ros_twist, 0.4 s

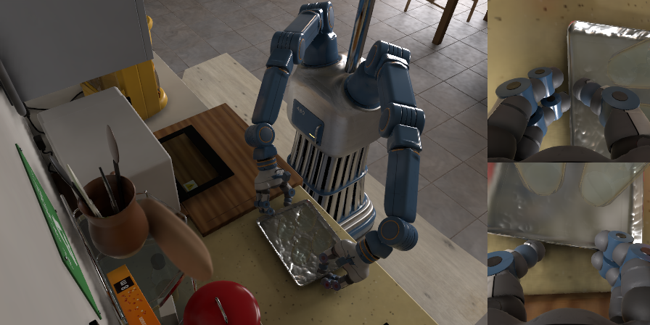R 564 308 13, 13 65 -75, 99 -2 16, 50, tips 0 -37 115, 15 36 117, -9 36 117. L 592 564 18, 59 -30 -75, -11 -95 29, 5, tips 0 16 116, 15 -15 118, -15 -8 114. Camera 1062 863 988, -38 -57 -73, -83 56 0

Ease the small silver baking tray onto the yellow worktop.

right_twist: {linear: {x: 0.069, y: 0.026, z: 0.020}, angular: {x: -0.10, y: -0.55, z: -0.02}}
right_gripper: {position: 0.051}
right_thumb: {thumb_x: 0.000, thumb_y: 0.000, thumb_z: 0.000}
right_index: {index_x: 0.000, index_y: 0.000, index_z: 0.000}
right_middle: {middle_x: -0.012, middle_y: -0.001, middle_z: 0.004}
left_twist: {linear: {x: 0.006, y: 0.037, z: 0.000}, angular: {x: 0.01, y: 0.00, z: 0.29}}
left_gripper: {position: 0.003}
left_thumb: {thumb_x: 0.000, thumb_y: 0.000, thumb_z: 0.000}
left_index: {index_x: 0.000, index_y: 0.000, index_z: 0.000}
left_middle: {middle_x: 0.000, middle_y: -0.010, middle_z: 0.008}
